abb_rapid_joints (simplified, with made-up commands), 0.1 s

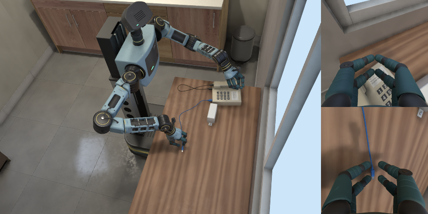R joints 80 105 -102 132 73 -54 19, 361 -371 48, 31 11 -94, 93 18 33, 15, tips 19 -15 131, 19 16 131, -19 16 131, -19 -15 131. L joints 48 16 -45 90 30 -71 110, 631 21 129, 63 -32 -71, -46 -89 0, 0, tips 19 8 130, 19 -7 129, -19 -7 129, -19 8 128. Torso joints 581. Base. Camera 636 -1091 1422, -27 54 -80, 95 28 -13
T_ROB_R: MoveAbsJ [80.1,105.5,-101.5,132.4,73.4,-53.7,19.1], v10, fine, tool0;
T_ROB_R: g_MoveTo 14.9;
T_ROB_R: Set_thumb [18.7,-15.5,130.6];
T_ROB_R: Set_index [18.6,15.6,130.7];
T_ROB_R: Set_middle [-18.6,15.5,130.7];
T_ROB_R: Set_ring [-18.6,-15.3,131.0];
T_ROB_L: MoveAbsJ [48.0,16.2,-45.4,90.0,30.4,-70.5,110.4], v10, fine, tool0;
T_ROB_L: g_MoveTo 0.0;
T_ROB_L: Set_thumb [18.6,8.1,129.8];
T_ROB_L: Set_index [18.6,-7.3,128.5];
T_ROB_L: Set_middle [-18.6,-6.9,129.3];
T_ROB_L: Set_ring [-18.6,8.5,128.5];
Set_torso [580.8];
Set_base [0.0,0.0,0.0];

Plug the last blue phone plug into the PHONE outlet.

T_ROB_R: MoveAbsJ [78.8,105.2,-103.2,132.0,70.8,-51.1,20.3], v80, fine, tool0;
T_ROB_R: g_MoveTo 6.0;
T_ROB_R: Set_thumb [18.7,-10.5,128.6];
T_ROB_R: Set_index [18.6,6.6,127.7];
T_ROB_R: Set_middle [-18.6,6.5,127.7];
T_ROB_R: Set_ring [-18.6,-5.3,128.0];
T_ROB_L: Set_thumb [18.6,5.1,128.8];
T_ROB_L: Set_index [18.6,-3.3,126.5];
T_ROB_L: Set_middle [-18.6,-2.9,127.3];
T_ROB_L: Set_ring [-18.6,4.5,126.5];
Set_base [0.1,0.0,0.0];
